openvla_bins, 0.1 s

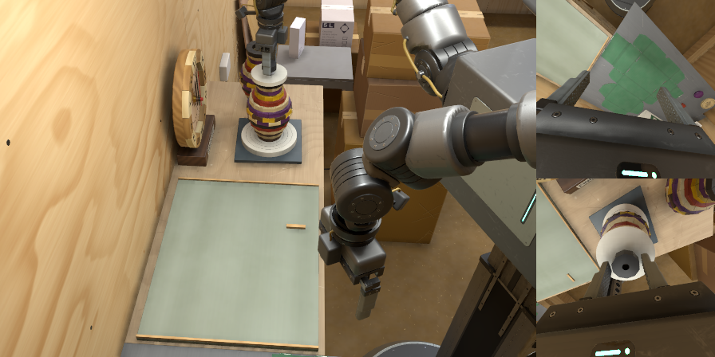R 4 -311 1466, 0 71 70, 26 -68 69, 50. L 118 157 830, 0 71 70, 37 65 -66, 110. Base. Camera 1091, 0 -71 -70

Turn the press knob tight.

128 128 128 128 98 98 115 128 128 128 128 128 128 255 128 128 128
